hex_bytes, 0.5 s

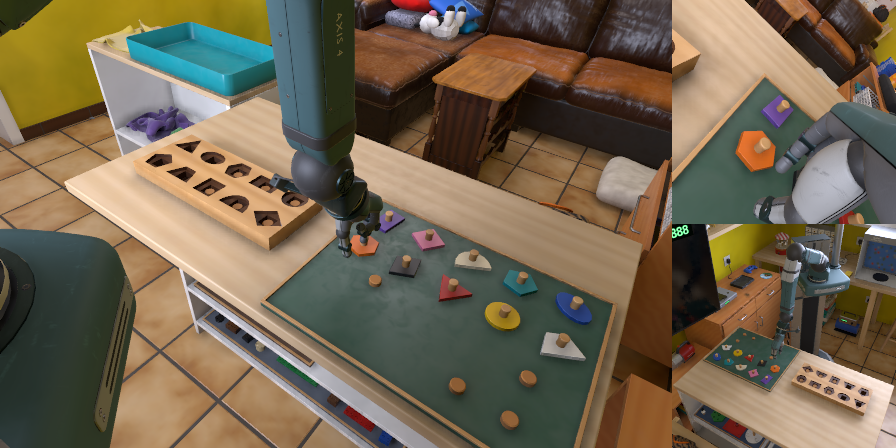R 57 490 536, 0 100 0, 64 0 77, 17, tips 15 24 125, 15 70 126, 6 44 75. Base. Camera 559, 3 64 77, 100 -5 0

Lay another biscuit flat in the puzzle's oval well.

5DC7E288D7F87F9919CFF800800800800800800800800800800800800
